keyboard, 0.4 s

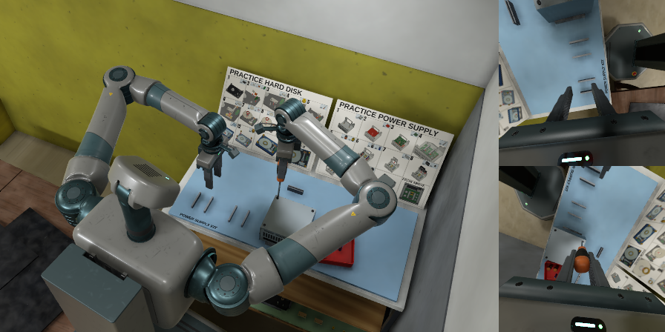R 151 1238 981, 0 100 0, 15 0 99, 29. L -72 1337 1014, 0 100 0, -44 0 -90, 48. Base. Camera 1496, 3 78 63, 100 -4 0

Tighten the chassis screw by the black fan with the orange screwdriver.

R> f11 x29
